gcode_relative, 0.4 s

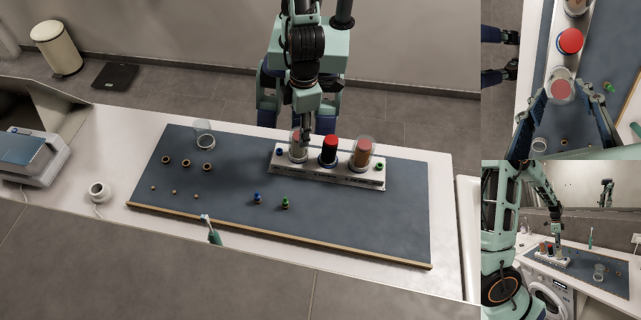R 461 44 167, 1 0 -100, 92 40 1, 56. Base. Camera 1085 81 914, -55 -19 -81, -20 97 -9

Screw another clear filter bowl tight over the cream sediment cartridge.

G91 G1 X0.0 Y0.0 Z0.0 A0.0 B0.0 C-12.2 S45.9
